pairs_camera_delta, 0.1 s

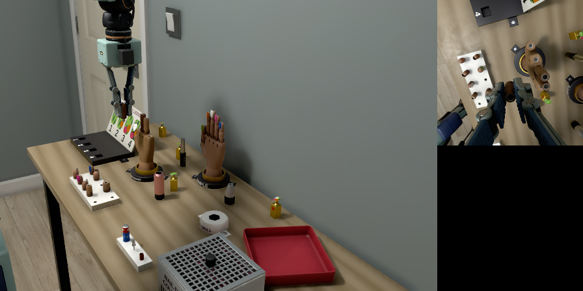R -255 -99 1119, -3 92 40, 81 -20 54, 15. Base. Camera 575, 3 -92 -40

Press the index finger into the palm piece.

position x=+24 y=-24 z=+25 rotation rx=+0.2 ry=+0.0 rz=+0.0 grip=-15
